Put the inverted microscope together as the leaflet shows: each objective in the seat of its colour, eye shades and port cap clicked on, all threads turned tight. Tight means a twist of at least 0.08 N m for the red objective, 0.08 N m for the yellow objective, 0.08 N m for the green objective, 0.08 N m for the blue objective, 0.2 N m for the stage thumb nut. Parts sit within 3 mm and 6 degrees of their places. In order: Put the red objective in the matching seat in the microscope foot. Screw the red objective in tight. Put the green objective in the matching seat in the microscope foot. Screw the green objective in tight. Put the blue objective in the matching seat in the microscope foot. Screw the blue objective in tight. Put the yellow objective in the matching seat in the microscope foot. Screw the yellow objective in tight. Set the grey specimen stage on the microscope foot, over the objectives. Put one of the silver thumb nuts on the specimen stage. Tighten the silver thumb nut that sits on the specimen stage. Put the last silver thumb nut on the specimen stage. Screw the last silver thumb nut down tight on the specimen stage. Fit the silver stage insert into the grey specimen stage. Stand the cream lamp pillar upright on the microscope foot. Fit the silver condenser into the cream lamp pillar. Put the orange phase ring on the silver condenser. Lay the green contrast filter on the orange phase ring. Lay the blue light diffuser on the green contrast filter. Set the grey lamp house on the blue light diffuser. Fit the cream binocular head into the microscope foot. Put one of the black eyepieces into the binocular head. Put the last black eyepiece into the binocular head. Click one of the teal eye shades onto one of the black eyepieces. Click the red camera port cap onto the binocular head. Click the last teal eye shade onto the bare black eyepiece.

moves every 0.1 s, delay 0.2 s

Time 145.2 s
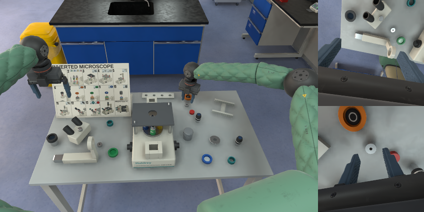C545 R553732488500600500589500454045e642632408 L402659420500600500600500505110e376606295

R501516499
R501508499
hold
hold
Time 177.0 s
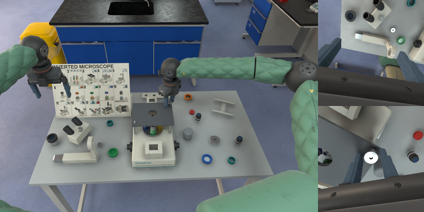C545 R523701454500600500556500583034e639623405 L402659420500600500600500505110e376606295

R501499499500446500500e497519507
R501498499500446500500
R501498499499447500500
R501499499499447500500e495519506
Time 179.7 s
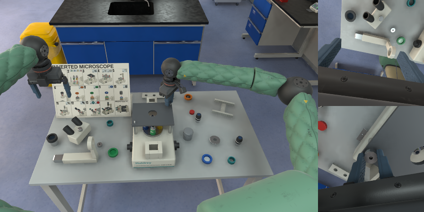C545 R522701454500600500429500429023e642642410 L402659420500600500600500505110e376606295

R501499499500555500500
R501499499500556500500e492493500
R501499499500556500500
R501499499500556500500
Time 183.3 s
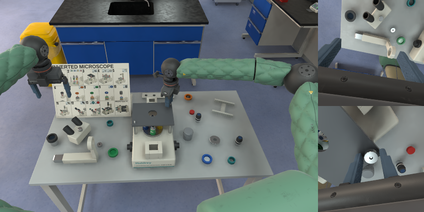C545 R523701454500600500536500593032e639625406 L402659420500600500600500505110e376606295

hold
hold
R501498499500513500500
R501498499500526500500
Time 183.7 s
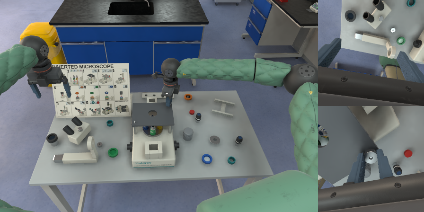C545 R522701454500600500534500594023e639625406 L402659420500600500600500505110e376606295

R501499499500538500500
R501499499500545500500e489490498
R501499499500542500500
R501499499500486500500
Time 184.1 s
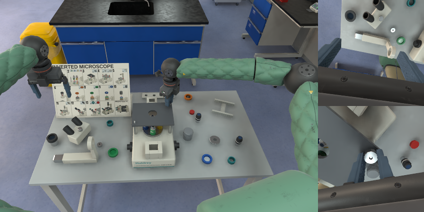C545 R522701454500600500569500573023e638622405 L402659420500600500600500505110e376606295

hold
hold
hold
hold
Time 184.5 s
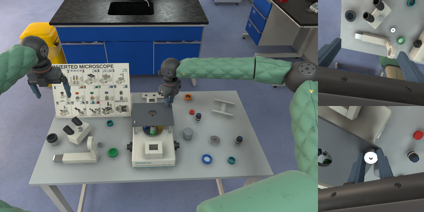C545 R522701454500600500567500574023e638623405 L402659420500600500600500505110e376606295

R501499499500503500500
R501499499500508500500
R501499499500514500500
R501499499501518500500
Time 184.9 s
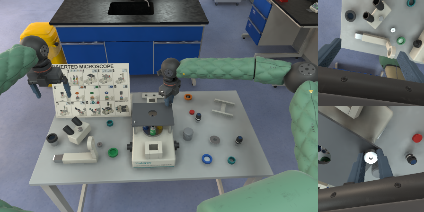C545 R522701454501600500569500573023e638622405 L402659420500600500600500505110e376606295

R501499499501520500500
R501499499500519500500
R501499499500514500500
R501499499500509500500
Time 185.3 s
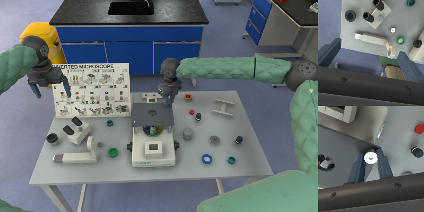C545 R522701454500600500584500555023e637621405 L402659420500600500600500505110e376606295

R501499499500506500500
R502499499500505500500
R502499499500505500500
R502499499500505500500
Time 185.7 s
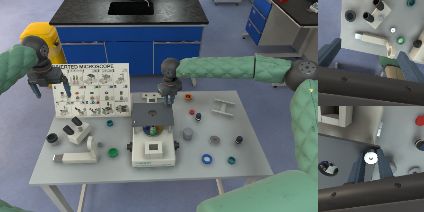C545 R522701454501600499589500546024e637620405 L402659420500600500600500505110e376606295

hold
hold
R501499499501502500512 L508507498500499500500
R501497499 L515518497500497500492
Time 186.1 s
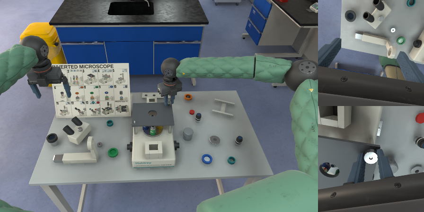C545 R522701454500600499590500543024e637620405 L402659420500600500600500505110e376606295

R501488499 L522531497500494500500
R504478499 L529541497500491500470
R515473499 L534549495500488500500
R530476499 L535552495500486500476
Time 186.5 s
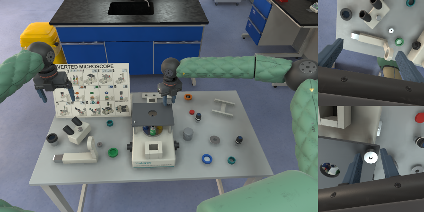C545 R523698454501600500591500542036e638618404 L409669420500600500599500511092e375607297

R547481500e534496491 L536555495501484500500
R558488501500500501504e543499489 L534554496501484500486
R565494501e548503487 L532557496500484500500
R564497501 L529556497500485500500
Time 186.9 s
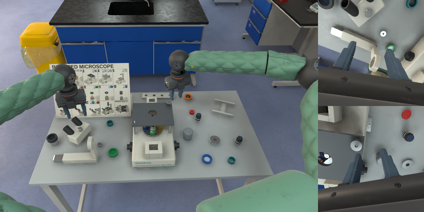C545 R537690454500600500591499541036e654614398 L423692418500600500595500531047e377607304

R561501501 L523556496500487499500
R552504500 L516549497501490499500
R537507499 L509538498501494500500
R522508499 L504525498501497500500
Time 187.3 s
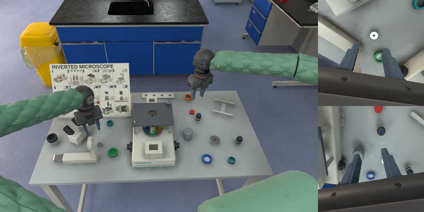C545 R565690454499600500591500542040e674617390 L434718416500600499586500551045e380608315

R511506499 L502511499
L501503499
L501498499500500500500
hold
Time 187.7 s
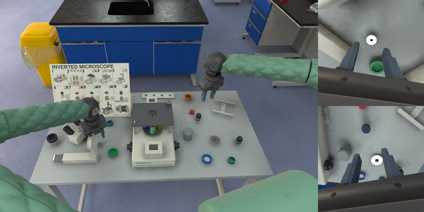C545 R571693453500600500591500542040e679619389 L435726416500600500584500554045e381610318

L501498499
L501506499
L501514499
L501521499
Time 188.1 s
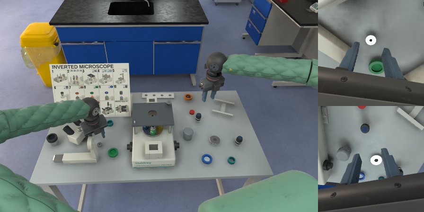C545 R571693453500600500591500542040e679619389 L435728416500600500584500554045e381610319

L501522499
L501520499
L501515499
L501508499
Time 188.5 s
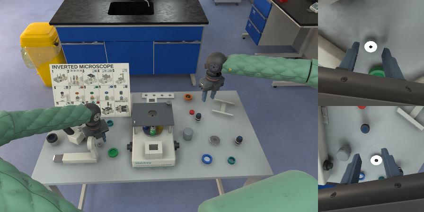C545 R571693454500600500591500542040e679619389 L435737416500600500584500554045e381612323

hold
L500498499
L500498498500500500468
hold
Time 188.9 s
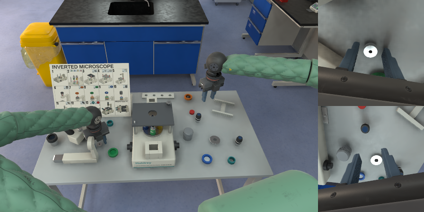C545 R571693453500600500591500542040e679619389 L435739416500600500584500554045e381613325

L501498499
hold
hold
hold
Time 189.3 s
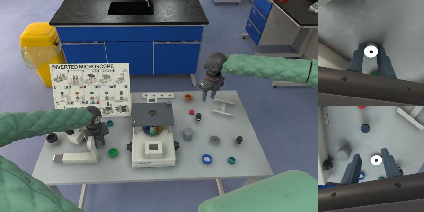C545 R571693453500600500591500542040e679619389 L435739416500600500584500554025e381613325

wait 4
L501496498
hold
hold
hold
L502488500500499500500
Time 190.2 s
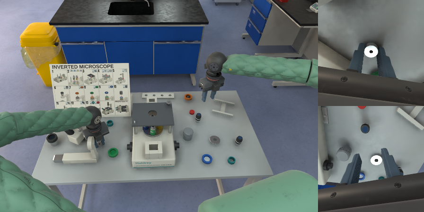C545 R571693453500600500591500542040e679619389 L435738416500600500584500554025e381613324

L502477504500497500500
L504467515500492500500
L507463527500487501500
L512460539500481501500
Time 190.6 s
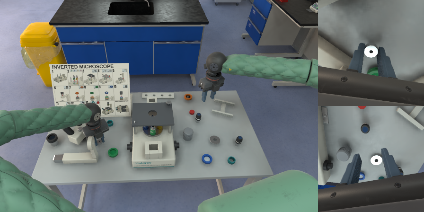C545 R571693453500600500591500542040e679619389 L436729420500600500580500560025e382610323

L516462545500477500500
L521462546501473500500
L527462542501471500500e529488538
L534460533501471500500e520498532
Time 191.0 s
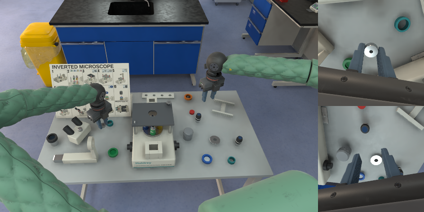C545 R571693454500600500591500542040e679619389 L442716437500600499558501581025e394600335

L539461522501470500500e514504526
L545462505501469500500e510504518
L548465489500470499500e506502510
L548468473500471499500e504496502
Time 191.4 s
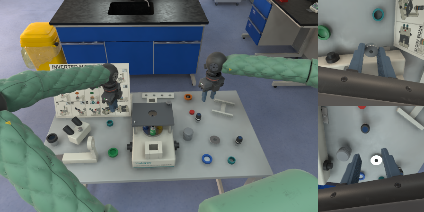C545 R571693453500600500591500542040e679618389 L458700446500600500519500598025e400598342

L544475463500474500500e507487496
L537482459500479500500
L530488461500484500500
L521495469499489499500
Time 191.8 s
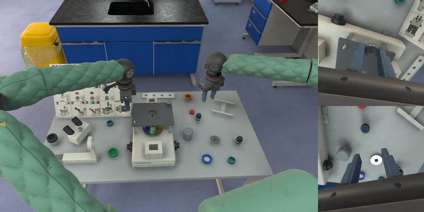C545 R571693453500600500591500542040e679618389 L476690433500600501482499598025e401593337

L514500478499493500500
L506502489
L502499496
L501498498
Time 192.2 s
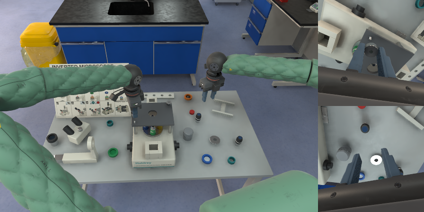C545 R571693454500600500591500542040e679619389 L482689423500600500470500595025e403588334

L501498498
hold
hold
L501500499
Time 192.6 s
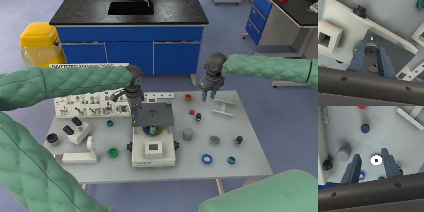C545 R571693453500600500591500542040e679619389 L482689423500600500470500596025e403588334

L501502499
L501503499
L501503499
L501504499
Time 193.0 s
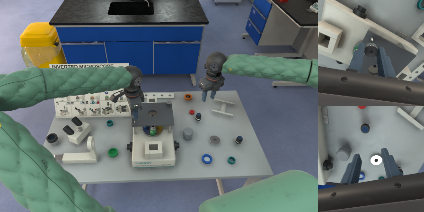C545 R571693453500600500591500542040e679619389 L482691423500600500470500596025e403589334

L500504499
L500504500501500499500
L500503500
L501504499
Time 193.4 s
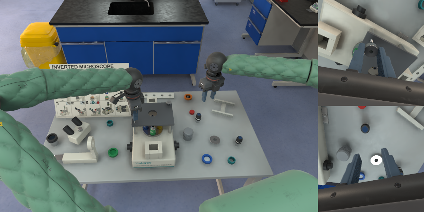C545 R571693453500600500591500542040e679619389 L482693423500600500470500596025e403589335

L501504499
L501504499
L501503499
L501503498
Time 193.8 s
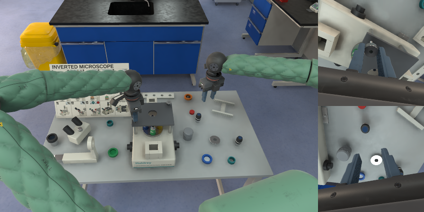C545 R571693453500600500591500542040e679619389 L481695423501600501470500596025e402590336

L501504499
L501504499
L501504499e502507512
L501503499e501507511
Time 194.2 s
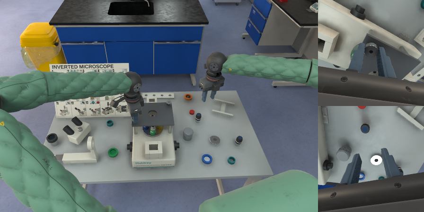C545 R571693453500600500591500542040e679619389 L481698423501600500470500596025e402591337

L501504499
hold
hold
L502498499
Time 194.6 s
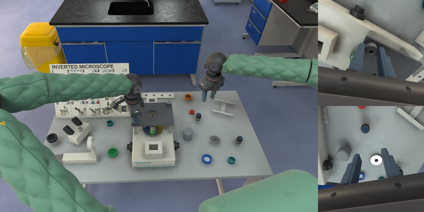C545 R571693453500600500591500542040e679618389 L481700423501600500470500596025e402592338

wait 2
L502498499500513500500
L502498499500528501500
L502498498500542501500
L502498498500551500500e489524510
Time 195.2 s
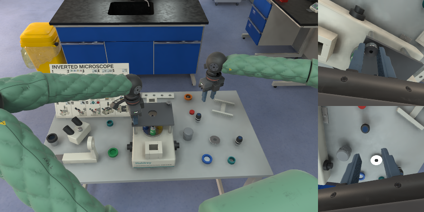C545 R571693453500600500591500542040e679618389 L481700423501600500482500598025e401594338

L502498498500556500500
L501498498500557500500
L501498498500557500500e490524509
L501498498500556500500
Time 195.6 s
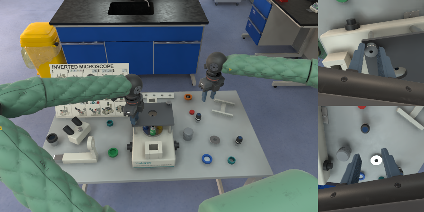C545 R571693453500600500591500542040e679618389 L481700423500600500561500579025e396602339

L501498498500556500500
L501498498500556500500e495519509
L501498498499556500500
L500498498499555500500e496518509
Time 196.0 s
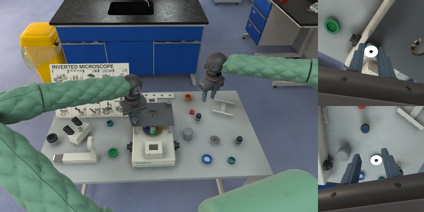C545 R571693453500600500591500542040e679618389 L481700423500600501598500520025e391609340

L500498498500556500500
L500498498500556500500e497516508
L500498498500556500500
L500498499500555500500e498515509
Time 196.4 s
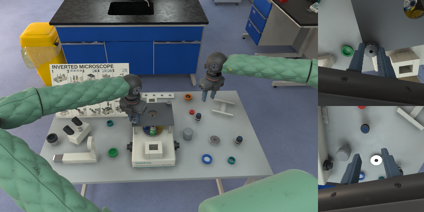C545 R571693454500600500591500542040e679618389 L481700423500600500582500443025e389615340

L500498499500555501500
L500498499500556501500e499513509
L500498499500557501500
L500498499500556500500e500512508
